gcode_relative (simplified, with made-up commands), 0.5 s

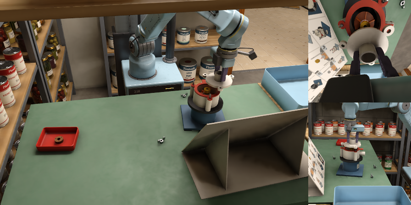R 615 215 201, 1 0 -100, -99 -13 -1, 36. Base. Camera 1390 -172 721, -78 14 -61, 17 98 1

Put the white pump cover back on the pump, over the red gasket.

G91 G1 X0.3 Y-35.0 Z1.0 A-0.1 B0.6 C5.0 S0.0
